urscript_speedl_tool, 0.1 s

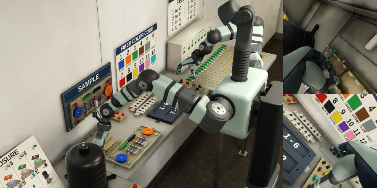R 217 1017 1863, 0 100 -1, -85 0 52, 81, tips 13 -10 103, 18 89 104, 3 90 105, -11 90 102. L -218 1172 1429, 10 98 16, 52 -19 83, 0, tips 15 -30 90, 15 -49 91, 6 -36 62, -9 -34 55. Base. Camera 1194, -1 52 85, 100 2 0

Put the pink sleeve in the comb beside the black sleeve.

speedl(in_tool([0.000, 0.000, 0.000, 0.00, 0.00, 0.00]), a=5) # right
rq_move(0) # right
set_thumb([0.000, 0.000, 0.000]) # right
set_index([0.000, 0.000, 0.000]) # right
set_middle([0.000, 0.000, 0.000]) # right
set_ring([0.000, 0.000, 0.000]) # right
speedl(in_tool([0.001, -0.006, 0.030, 0.00, 0.00, 0.00]), a=5) # left
rq_move(255) # left
set_thumb([0.000, 0.000, 0.000]) # left
set_index([0.000, 0.000, 0.000]) # left
set_middle([0.000, 0.000, 0.000]) # left
set_ring([0.000, 0.000, 0.000]) # left
set_base([0.000, 0.000, 0.00])
